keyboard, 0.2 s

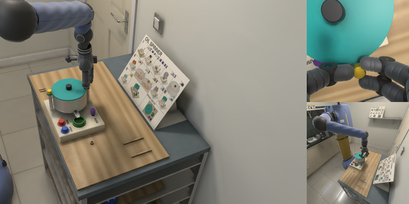R -200 979 1217, 4 100 2, -8 -2 100, 6, tips 0 -16 157, 15 12 159, -15 12 159. Base. Camera 1141, 7 65 75, 99 -11 0

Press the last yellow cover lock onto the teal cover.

> f7 x6 middle 0 0 1
